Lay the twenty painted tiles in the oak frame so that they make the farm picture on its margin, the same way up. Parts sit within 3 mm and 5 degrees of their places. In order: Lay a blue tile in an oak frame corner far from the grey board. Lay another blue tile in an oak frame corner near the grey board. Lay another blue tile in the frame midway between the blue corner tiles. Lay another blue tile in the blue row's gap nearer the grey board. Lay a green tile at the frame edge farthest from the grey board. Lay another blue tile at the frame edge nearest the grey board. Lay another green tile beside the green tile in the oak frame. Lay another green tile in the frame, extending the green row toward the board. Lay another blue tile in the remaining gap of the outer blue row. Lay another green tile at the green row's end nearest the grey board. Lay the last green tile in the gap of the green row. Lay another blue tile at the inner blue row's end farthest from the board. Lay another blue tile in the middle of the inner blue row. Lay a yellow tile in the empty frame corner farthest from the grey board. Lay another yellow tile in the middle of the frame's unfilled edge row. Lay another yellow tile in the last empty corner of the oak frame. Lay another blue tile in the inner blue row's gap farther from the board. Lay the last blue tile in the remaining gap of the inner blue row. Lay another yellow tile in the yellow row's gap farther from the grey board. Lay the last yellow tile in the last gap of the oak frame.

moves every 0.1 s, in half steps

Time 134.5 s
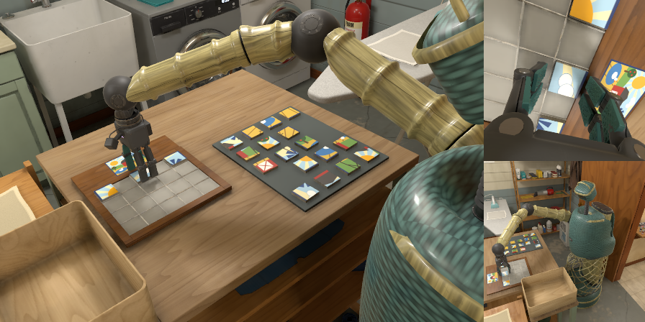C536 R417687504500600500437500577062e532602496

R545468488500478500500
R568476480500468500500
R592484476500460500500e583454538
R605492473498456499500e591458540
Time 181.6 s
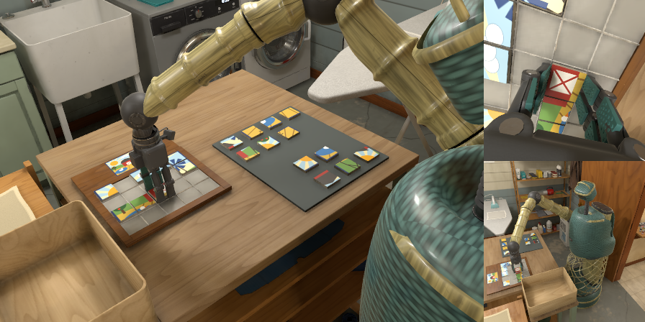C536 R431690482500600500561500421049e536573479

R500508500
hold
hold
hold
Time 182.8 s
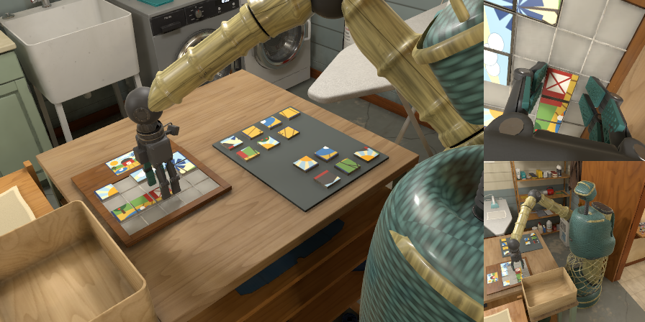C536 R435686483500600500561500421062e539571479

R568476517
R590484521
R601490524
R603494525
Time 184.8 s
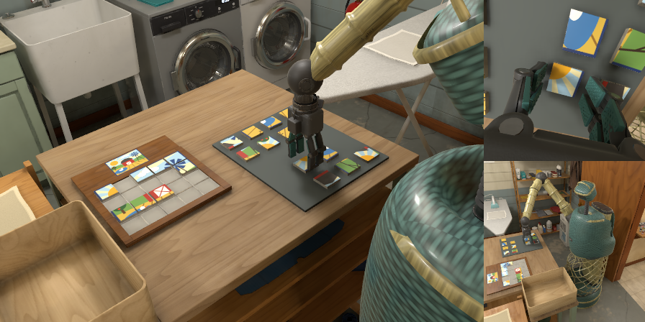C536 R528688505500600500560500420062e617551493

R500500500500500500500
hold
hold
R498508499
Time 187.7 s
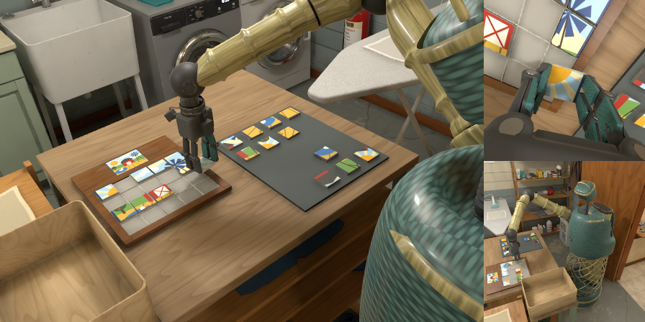C536 R456682499500600500560500580049e568583510

R393500491502422501500
R391500490500422500500
R391500490499422502500
R393502491501424502500
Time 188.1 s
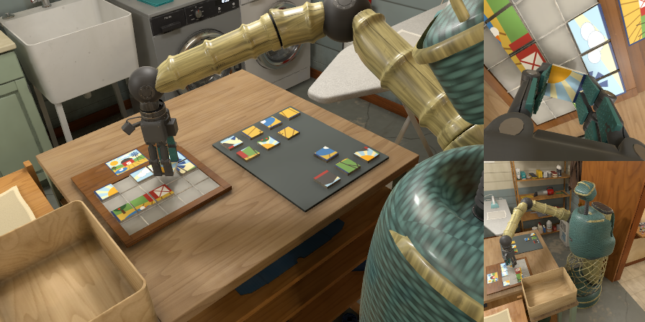C536 R432681498501600499504501600049e548597506

R393508491501424502500
R394516491501426502500
R412522494501436502500
R435520494501450502500
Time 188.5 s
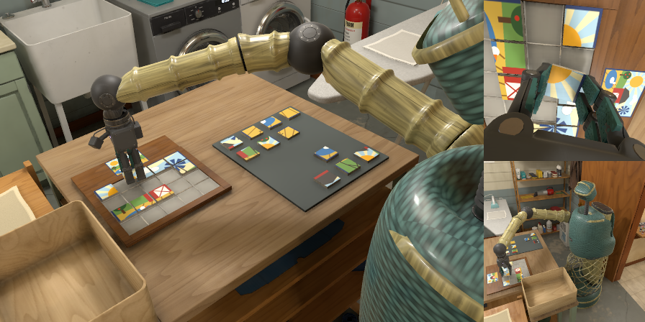C536 R410685496501600499452501588049e528611497

R461514497501470502500
R482508499502484501500
R494504500
hold
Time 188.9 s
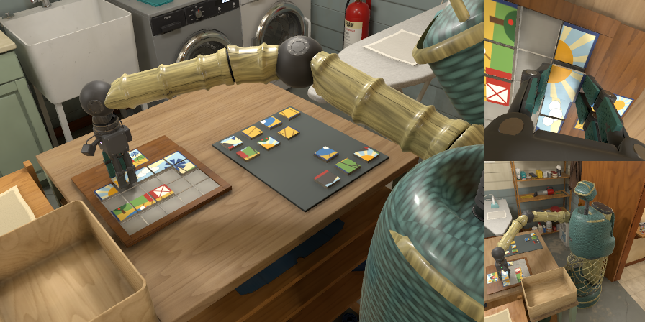C536 R404687496501600500439500579049e523615493

hold
hold
R501506498
R501512498
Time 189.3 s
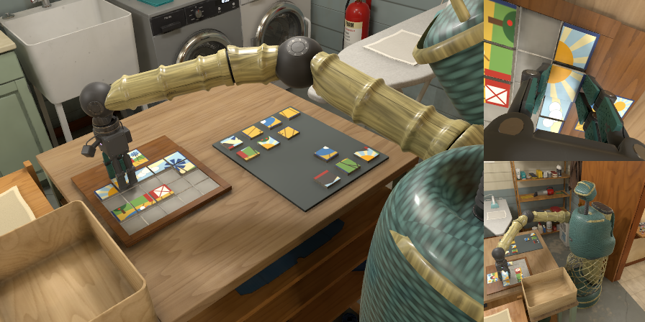C536 R404688495500600500439500579049e523615493

R501512498
R500510500
R500508500
R498506499
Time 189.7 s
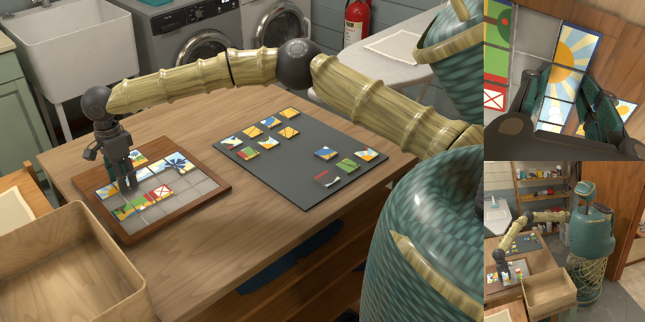C536 R404690495500600500439500579049e523616494

hold
R500500500
R500500500499500502500
hold
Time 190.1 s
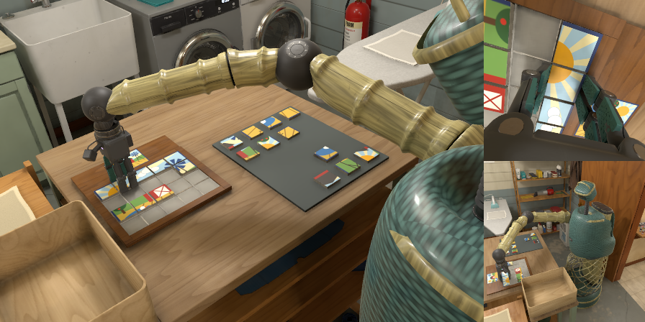C536 R404691495500600500439500579049e523617494

hold
R500500500500500500512
hold
hold
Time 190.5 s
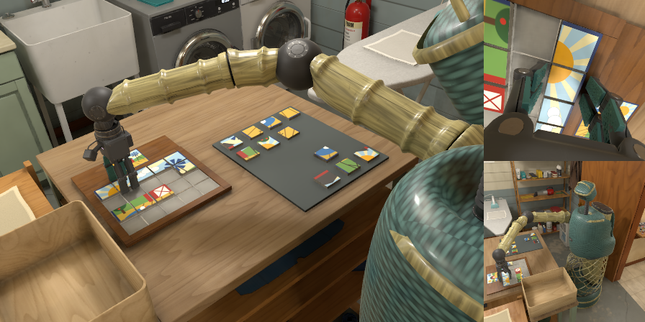C536 R404691496500600500439500579062e523617494

hold
R501496498e499490496
R506484500500504500500
R516470500500508500500
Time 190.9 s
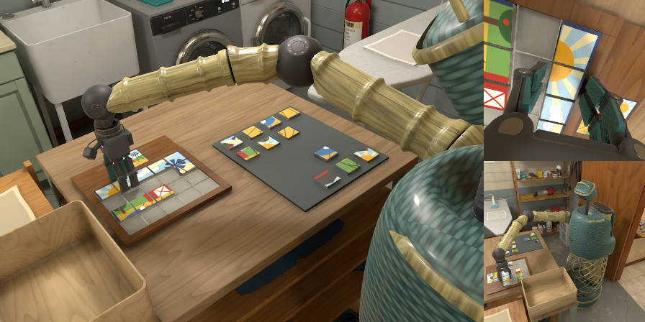C536 R405688496500600500441500581062e524615494

R539468501500514500500
R562472501500520500500
R586478503500526500500
R605486504501530498500
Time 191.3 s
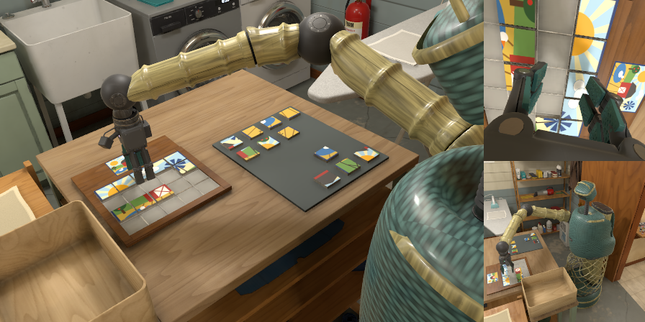C536 R420683496499600501455499589062e536605501

R611494504499532498500
R612498502498534499500
R612500502498534499500
R613498503499534498500
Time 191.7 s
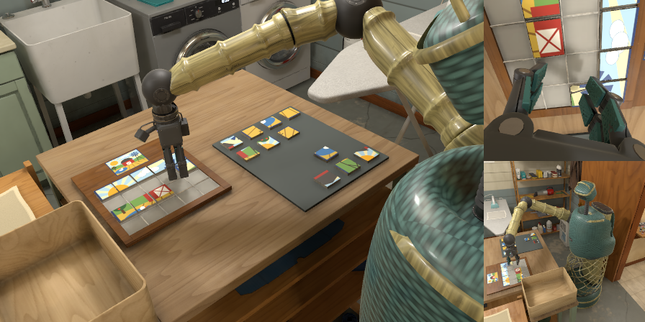C536 R444683496499600501478499598062e557595511

R613498503499534498500
R612500502499532498500
R611500504499532498500
R611500504498534499500
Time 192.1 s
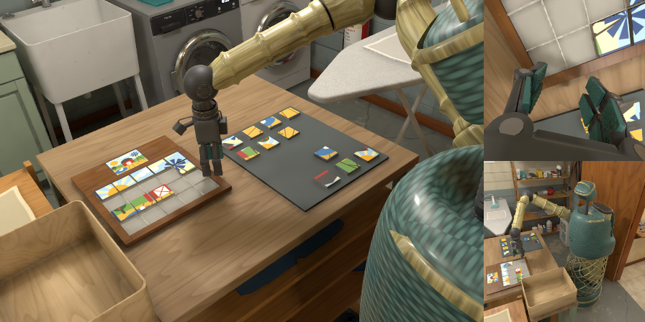C536 R469683497499600500504500600062e579588516

R612500502498534499500
R612500502499532498500
R612500502501532498500
R612498502501534498500
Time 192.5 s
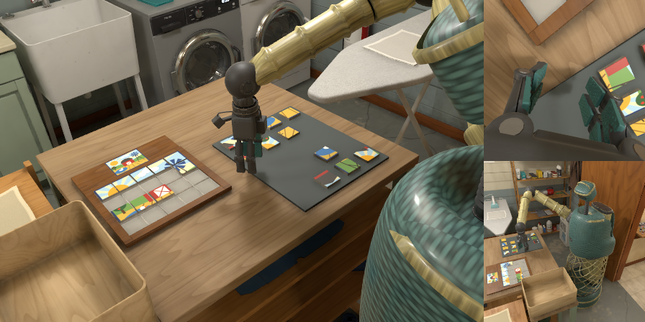C536 R493683497499600501528500596062e601583518

R612498502499534498500
R611500504499532498500
R613500505501532498500
R611500504501534498500
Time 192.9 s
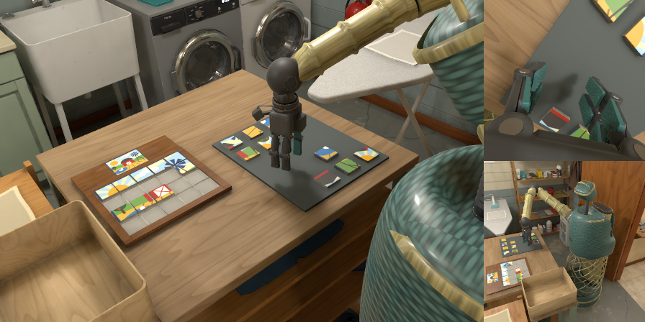C536 R518683498499600500551500586062e625581518

R612500502499534498500
R612502502499532498500
R611508504501532498500
R609516504501534498500
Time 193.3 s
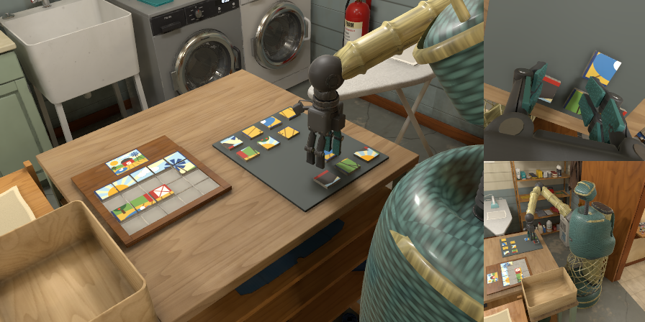C536 R542684499499600500571501571062e652585514

R589520502501528498500
R566520502501522498500
R539516501499514498500
R521510500
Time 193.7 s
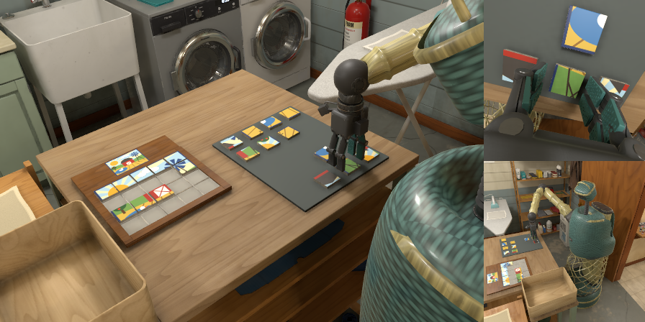C536 R554688499499600499580501560062e668593512

R508506500501502498500
hold
hold
R498498499
hold
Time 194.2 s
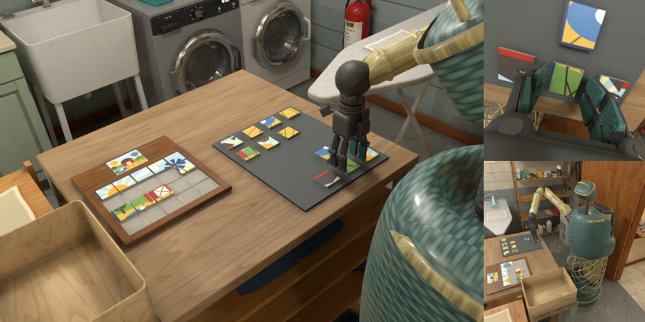C536 R555688499500600500580500560062e669594511

R498498499
hold
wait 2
R499508498
R501518498
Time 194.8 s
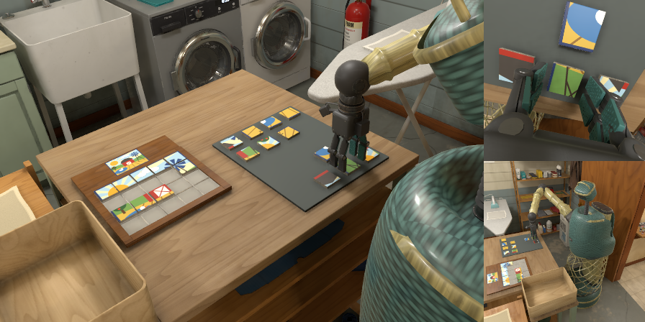C536 R555689499500600500580500560062e668594512

R500520500
R500512500e496508505
R500506500e499506504
R498502499500500500485e501502502
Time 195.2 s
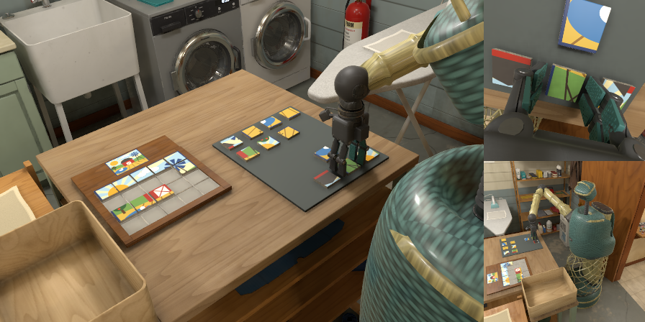C536 R555692499500600500580500560062e668595513

Re498502501
hold
hold
R500496500500498500500
